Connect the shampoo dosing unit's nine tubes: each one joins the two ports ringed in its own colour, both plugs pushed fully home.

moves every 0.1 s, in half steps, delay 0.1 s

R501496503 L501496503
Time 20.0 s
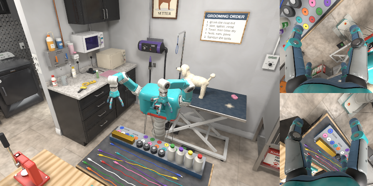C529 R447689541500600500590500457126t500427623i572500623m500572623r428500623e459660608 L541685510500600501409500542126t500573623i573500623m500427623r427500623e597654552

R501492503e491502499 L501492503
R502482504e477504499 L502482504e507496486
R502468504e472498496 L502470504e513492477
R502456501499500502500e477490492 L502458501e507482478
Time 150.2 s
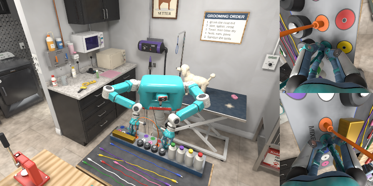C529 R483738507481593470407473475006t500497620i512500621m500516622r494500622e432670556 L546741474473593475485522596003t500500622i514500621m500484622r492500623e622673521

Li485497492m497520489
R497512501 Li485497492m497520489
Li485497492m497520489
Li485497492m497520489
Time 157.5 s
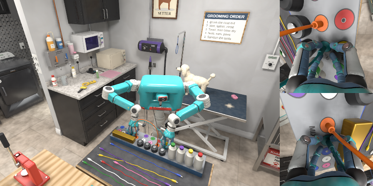C529 R483741506485597479406480473029t500479623i521500623m500521623r480500623e432671556 L547741474474593475485521597028t500521623i521500623m500479623r480500623e622673521

R499492502497500501500 L499492502
R501484503492500502500 L499484502497500498500
R501478506486500503500 L500478500496500495500
R501476506486500503500 L500478500496500495500
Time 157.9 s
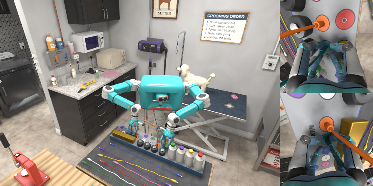C529 R483738507484595474406477475028t500479623i521500623m500521623r479500623e431670557 L547738474476593473486524596028t500521623i521500623m500479623r480500623e622671522

R501478506486500503500 L497480501496500495500
R499486504
hold
hold
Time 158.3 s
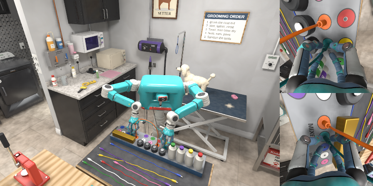C529 R483735507483593468406474476028t500479623i521500623m500521623r479500623e430668558 L546736474478593472486526596028t500521623i521500623m500479623r480500623e620669522

hold
hold
R500498500t500506500i496500500m500496500r505500500
R498500499
R497500498t500506500i495500500m500495500r505500500e503494499
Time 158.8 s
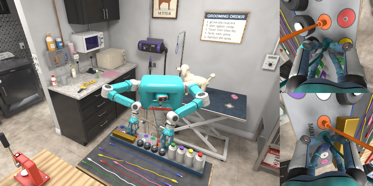C529 R482735507483593468406474476025t500482624i519500623m500520623r481500623e430669558 L546736474478593472486525596028t500521623i521500623m500479623r480500623e620669522

Rt500506500i495500500m500495500r505500500
R500496500t500506500i495500500m500495500r505500500
Rt500506500i495500500m500495500r505500500
Rt500506500i495500500m500495500r505500500
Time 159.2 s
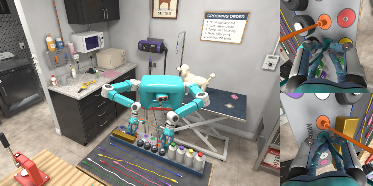C529 R482736506483593468406474476012t500489624i514500623m500514623r487500623e430668558 L546736474478593472486525596028t500521623i521500623m500479623r480500623e620669522

Rt500506500i495500500m500495500r505500500
Rt500501500i499500500m500499500r506500500
Rt500500499i500500499r506500500
Rr507500499
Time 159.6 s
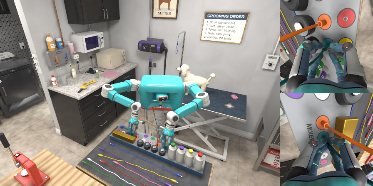C529 R482736506483593468406474476008t500492625i512500624m500513624r491500624e430668558 L546736474478593472486525596028t500521623i521500623m500479623r480500623e620669522

Rt500510495i488500494m500488494r510500494
Rt500516492i480500489m500480489r517500488
Rt500516491i478500488m500479488r518500486
hold
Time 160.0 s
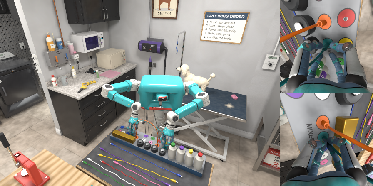C529 R482736506483593468406474476003t500494623i511500623m500511623r494500623e430668558 L546736474478593472486525596028t500521623i521500623m500479623r480500623e620669522

Rt500516490i477500486m500478486r519500486
R501504503t500517489i475500484m500476484r521500485
R501512506t500518489i474500483m500475483r522500484
R501522506t500520487i472500480m500472480r525500481
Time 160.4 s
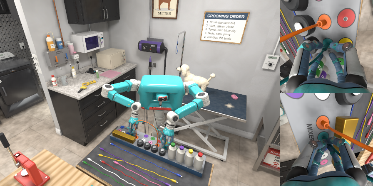C529 R482736506483593468406474476003t500495623i511500623m500511623r494500622e430668558 L546736474478593472486525596028t500521623i521500623m500479623r480500623e620669522

R502534504t500521485i470500477m500469477r527500478
R499532504t500521484i469500476m500469476r528500477 L498498499
hold
R499520502
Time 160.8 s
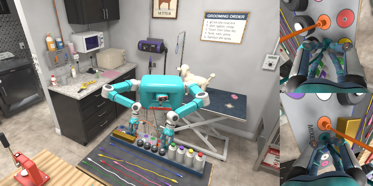C529 R483737507482592466407473477001t500497622i510500623m500511623r494500622e430669557 L546736474478593472486526596028t500521623i521500623m500479623r480500623e620669522

R499514502
R499508502
R499502502
hold
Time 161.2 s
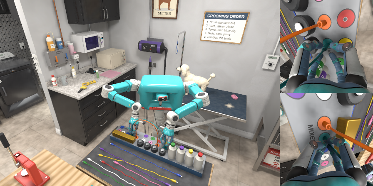C529 R483737507482593467406474476001t500497622i510500623m500511623r494500622e430669557 L546736474478593472486525596028t500521623i521500623m500479623r480500623e620669522

hold
hold
hold
hold
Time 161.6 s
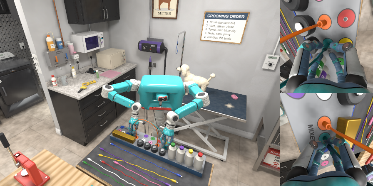C529 R483737507483593468406474476001t500497622i510500623m500511623r494500622e430669557 L546736474478593472486525596028t500521623i521500623m500479623r480500623e620669522

hold
hold
hold
hold
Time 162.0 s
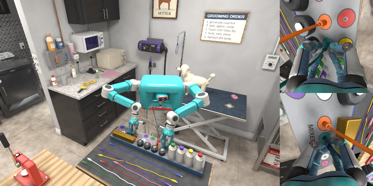C529 R483737507483593468406474476001t500497622i510500623m500511623r494500622e430669557 L546736474478593472486525596028t500521623i521500623m500479623r480500623e620669522

Lt500506500i506500500m500494500r494500500
hold
Lm500495500
hold
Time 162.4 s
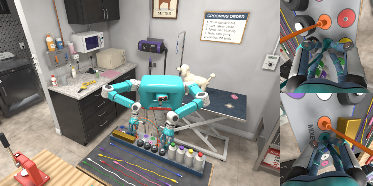C529 R483737507483593468406474476001t500497622i510500623m500511623r494500622e430669557 L546736474478593472486525596037t500525623i525500623m500475623r475500623e620669522

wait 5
L502498501
hold
hold
L501500503496500502500
L501504503490500508500e518494502
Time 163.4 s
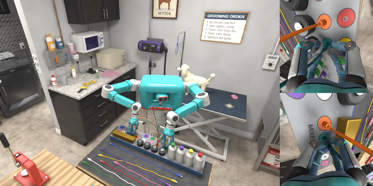C529 R483737507483593468406474476001t500497622i510500623m500511623r494500622e430669557 L546736474477593471486526595039t500526623i526500623m500474623r474500623e621669522

L502508504486502510500
L504508505485502512500
L504508505485500512500
L504510505485500512500
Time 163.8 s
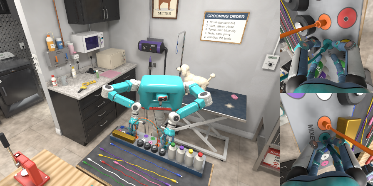C529 R483737507483593468406474476001t500497622i510500623m500511623r494500622e430669557 L547738474469587461484535592039t500526623i526500623m500474623r474500623e626668522

L502508504489500509500
L501502503494500506500
hold
hold
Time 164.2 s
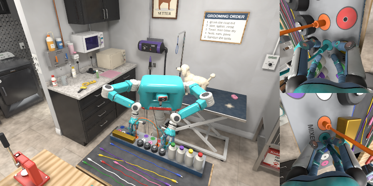C529 R483737507483593468406474476001t500497622i510500623m500511623r494500622e430669557 L547740475465583456482540590039t500526623i526500623m500474623r474500623e629669522

L500498500504500501500t500497500i497500500m500503500r504500500
L498500499507500500500t500495500i496500500m500505500r506500500
L497500498509500501500
L498498496509500501500t500495500i496500500m500505500r506500499
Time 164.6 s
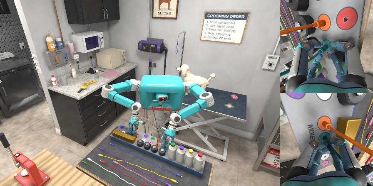C529 R483737507483593468406474476001t500497622i510500623m500511623r494500622e430669557 L547740474465585460482535592032t500522623i524500623m500477623r478500624e628670522

L499498497507500500500t500495500i496500500m500505500r506500499
Lt500495500i496500500m500505500r506500500
L500498500t500495500i496500500m500505500
L500498500t500495500i496500500m500505500r504500500
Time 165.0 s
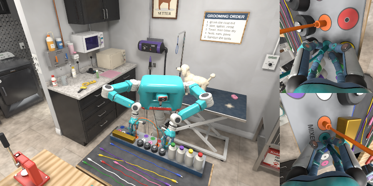C529 R483737507483593468406474476001t500497622i510500623m500511623r494500622e430669557 L547740474465586463482533593021t500517623i519500623m500482623r484500623e628671522

Lt500495500i496500500m500505500r505500500
Lt500495500i495500500m500501500r505500500
Lt500495500i501500500r505500500
Lt500495500i501500500m500500499r506500500
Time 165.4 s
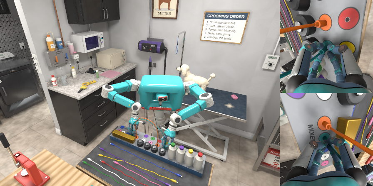C529 R483737507483593468406474476001t500497622i510500623m500511623r494500622e430669557 L546740474465586463482533593014t500511623i517500624m500483624r489500623e628671522

Lt500495500r506500500
Lt500495500r506500500
Lt500495500r506500500
Lt500488492i481500490m500519490r519500487
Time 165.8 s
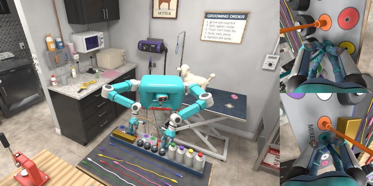C529 R483737507483593468406474476001t500497622i510500623m500511623r494500622e430669557 L547740474465586463482533593011t500507624i519500624m500483624r492500625e628671522

Lt500480484i469500480m500531479r530500474
Lt500476479i465500474m500535473r535500466
Lt500477481i467500475m500533474r533500468
Lm500532475
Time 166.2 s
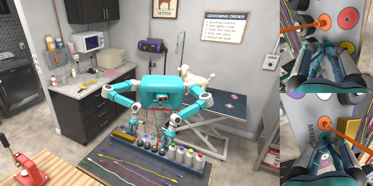C529 R483737507483593468406474476001t500497622i510500623m500511623r494500622e430669557 L547740474465586463482532593005t500504622i515500622m500486622r495500623e628671522

hold
hold
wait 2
L497494501
hold
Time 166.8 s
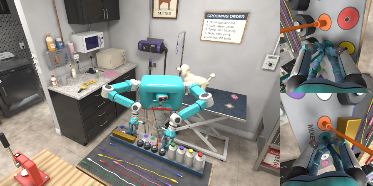C529 R483737507483593468406474476001t500497622i510500623m500511623r494500622e430669557 L547740474465586463482532593005t500504622i515500622m500486622r495500623e628671522

hold
Lt500476479i464500470m500535470r536500463
Lt500473476i461500465m500538465r538500457
Lt500471472i459500460m500540459r540500451
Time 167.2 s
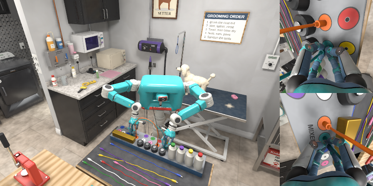C529 R483737507483593468406474476001t500497622i510500623m500511623r494500622e430669557 L546740474465586463482532593004t500504621i515500622m500486622r495500623e628671522

L499498502497500498500
L498500503492500495500m500540460
L498502503493500496500t500472473
L499504502i460500461
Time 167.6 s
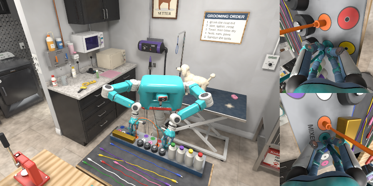C529 R483737507483593468406474476001t500497622i510500623m500511623r494500622e430669557 L546740474467586460483536592004t500504621i515500622m500487622r495500623e627670522

L499502502
L499498502
hold
L499496502t500473476i461500464m500539463r539500455
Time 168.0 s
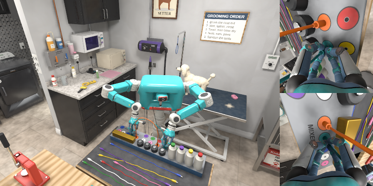C529 R483737507483593468406474476001t500497622i510500623m500511623r494500622e430669557 L546740474468586460483536592004t500504621i515500622m500487622r495500623e626670522

Lt500473475
Lt500477480i465500471m500535470r536500463
L499498502t500480484i468500476m500532475r532500469
L500502500
L500508500
L502518501t500476480i465500471m500535470r536500463
